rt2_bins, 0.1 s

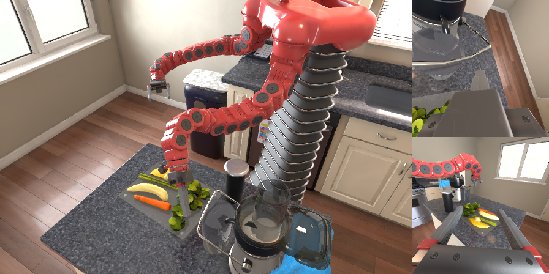R 636 -65 270, 10 99 -7, 99 -10 -3, 80. L 643 581 213, 0 71 -71, 72 49 49, 0. Camera 730 1139 983, -20 -75 -63, -97 26 0

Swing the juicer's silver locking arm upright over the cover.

0 128 128 128 128 128 128 0 121 134 127 128 128 128 255
